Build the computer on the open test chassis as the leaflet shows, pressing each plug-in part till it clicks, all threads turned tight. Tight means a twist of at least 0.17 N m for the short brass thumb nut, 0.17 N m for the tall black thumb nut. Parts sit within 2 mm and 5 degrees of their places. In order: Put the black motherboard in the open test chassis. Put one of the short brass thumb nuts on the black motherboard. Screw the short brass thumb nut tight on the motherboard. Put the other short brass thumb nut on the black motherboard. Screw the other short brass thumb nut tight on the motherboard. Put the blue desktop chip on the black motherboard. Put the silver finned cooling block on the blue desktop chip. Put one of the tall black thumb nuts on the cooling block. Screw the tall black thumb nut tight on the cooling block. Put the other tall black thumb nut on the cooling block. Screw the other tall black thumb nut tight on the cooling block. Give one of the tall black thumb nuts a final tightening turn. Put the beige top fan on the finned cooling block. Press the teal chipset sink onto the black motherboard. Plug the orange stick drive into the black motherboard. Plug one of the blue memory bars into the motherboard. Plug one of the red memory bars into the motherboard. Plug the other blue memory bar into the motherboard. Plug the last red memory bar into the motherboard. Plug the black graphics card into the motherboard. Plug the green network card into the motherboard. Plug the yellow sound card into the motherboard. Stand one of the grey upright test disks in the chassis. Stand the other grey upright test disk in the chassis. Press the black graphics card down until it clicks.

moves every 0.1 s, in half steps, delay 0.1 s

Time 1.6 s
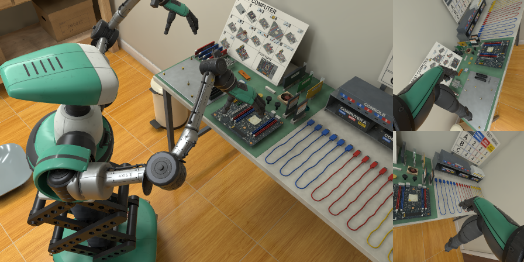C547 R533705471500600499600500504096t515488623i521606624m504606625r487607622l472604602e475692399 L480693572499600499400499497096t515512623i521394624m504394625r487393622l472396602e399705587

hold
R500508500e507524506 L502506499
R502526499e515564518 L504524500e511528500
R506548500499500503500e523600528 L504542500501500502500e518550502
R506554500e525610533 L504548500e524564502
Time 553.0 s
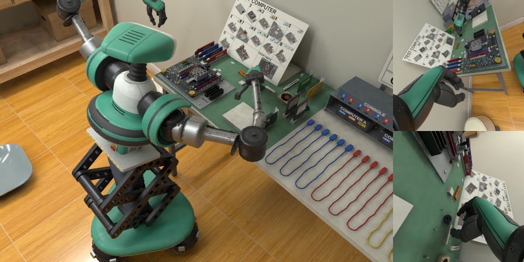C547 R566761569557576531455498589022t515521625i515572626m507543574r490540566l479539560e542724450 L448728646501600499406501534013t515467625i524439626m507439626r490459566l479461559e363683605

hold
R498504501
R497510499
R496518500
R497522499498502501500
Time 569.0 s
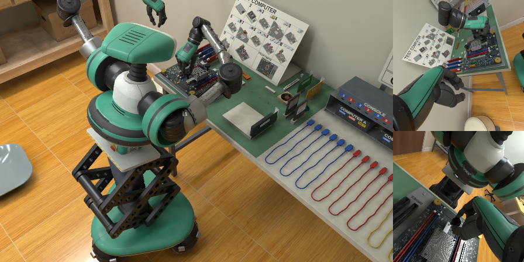C547 R485752580500600499430499429010t515529624i516562625m506545563r490542556l478542551e528715524 L448728646501600499406501534013t515467625i524439626m507439626r490459566l479461559e363683605

hold
R500500500t503515496i502485496r500501500
R503502501t503517495i502483495
R504502500t503518495i502483494
R504504500i503482494
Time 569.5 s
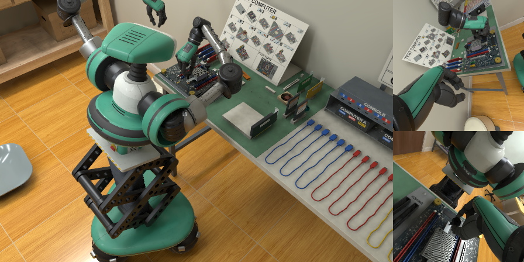C547 R486752580500600499430499429009t516530624i515562626m506545563r490543556l478542551e528715524 L448728646501600499406501534013t515467625i524439626m507439626r490459566l479461559e363683605

R502504499502500499500
hold
R499502498
R500502500
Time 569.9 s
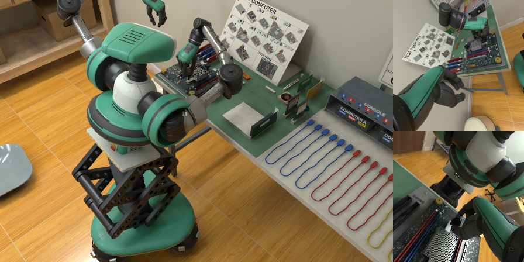C547 R486753580500600499430500429009t516530624i515562626m506545563r490543556l478542551e528715524 L448728646501600499406501534013t515467625i524439626m507439626r490459566l479461559e363683605

R500502500
R500502500
hold
R500502500
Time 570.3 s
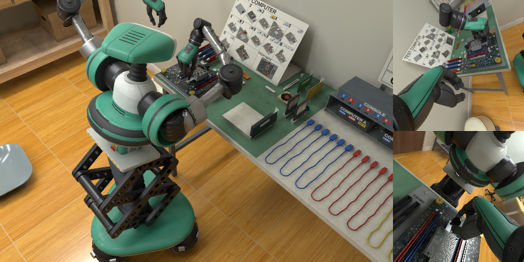C547 R486754580500600499430500429009t516530624i515562626m506545563r490543556l478542551e528716524 L448728646501600499406501534013t515467625i524439626m507439626r490459566l479461559e363683605

R500502500
R499504498
hold
R500502500
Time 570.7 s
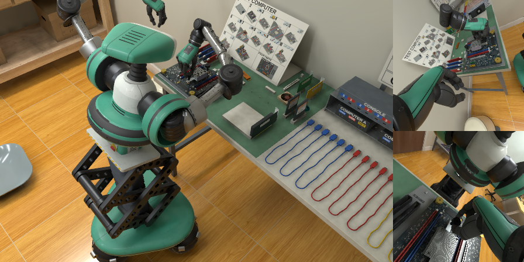C547 R486754580500600500430500429009t516530624i515562626m506545563r490543556l478542551e529716524 L448728646501600499406501534013t515467625i524439626m507439626r490459566l479461559e363683605

hold
hold
hold
hold
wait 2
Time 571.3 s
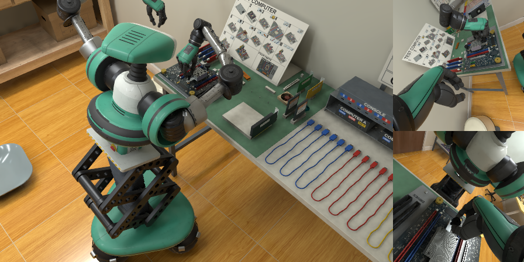C547 R486754580500600499430500429009t516530624i515562626m506545563r490543556l478542551e529716524 L448728646501600499406501534013t515467625i524439626m507439626r490459566l479461559e363683605

hold
R501502497
hold
R502502499
R501502502
